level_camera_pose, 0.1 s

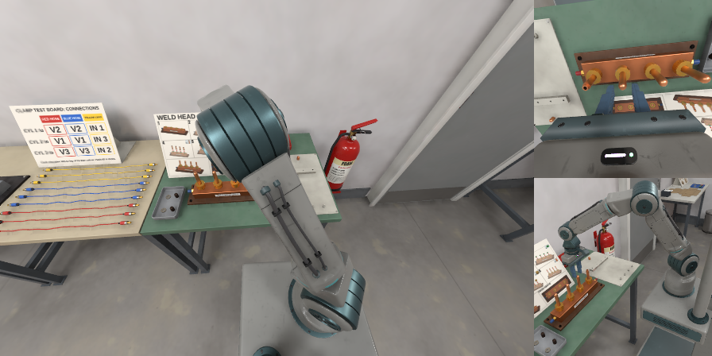R -141 514 492, 0 100 0, -100 0 -6, 30. Base. Head -2 50. Camera 678, 0 76 65, 100 0 0
R465628373500600500400500494030 B500500500 E500500

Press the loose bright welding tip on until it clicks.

R465629373 E501500
